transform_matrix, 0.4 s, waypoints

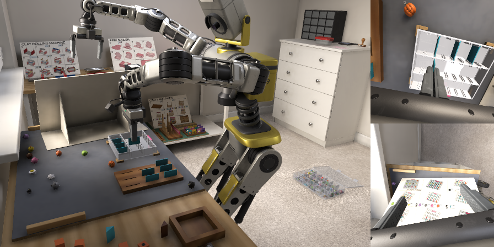R 587 -318 317, 15 0 -99, -88 -45 -13, 110. L 429 65 74, 0 0 -100, 18 -98 0, 1. Base. Camera 501 1127 551, -23 -90 -37, -97 24 1
right matrix: 0.443 -0.884 0.148 0.587 -0.894 -0.448 -0.001 -0.318 0.067 -0.131 -0.989 0.317; gripper: 0.110
left matrix: 0.983 0.183 0.005 0.429 0.183 -0.983 0.002 0.065 0.005 -0.001 -1.000 0.074; gripper: 0.001
base: 0.000 0.000 0.000

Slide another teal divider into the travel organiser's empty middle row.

left matrix: 0.981 0.192 0.005 0.428 0.192 -0.981 0.002 0.065 0.005 -0.001 -1.000 0.064; gripper: 0.000
